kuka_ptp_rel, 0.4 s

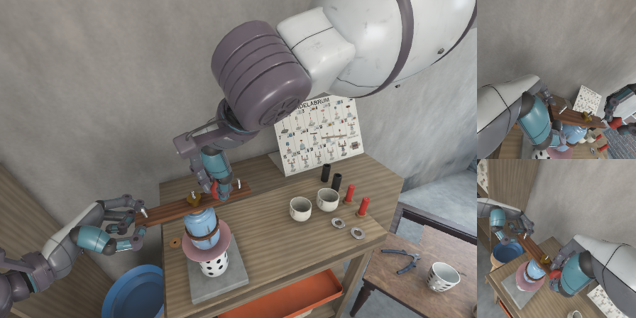R joints 122 31 -103 113 66 -74 85, 668 23 360, -1 0 -100, 100 6 -1, 17, tips 22 38 153, 33 76 154, 9 74 154. L joints 47 31 -11 88 94 -70 22, 749 165 290, -25 -89 -37, -96 27 0, 19, tips 24 -30 133, 25 -85 135, 9 -56 78. Torso joints 534. Camera 374 142 652, 69 -41 -59, -57 -82 -10

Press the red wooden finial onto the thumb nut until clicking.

R: PTP_REL {A1 -0.62, A2 -4.72, A3 0.76, A4 -8.18, A5 1.62, A6 1.19, A7 -3.39}
R: GRIP(2.1)
L: PTP_REL {A1 -0.02, A2 -0.02, A3 -0.08, A4 0.15, A5 -0.12, A6 0.07, A7 0.13}
L: GRIP(4.1)
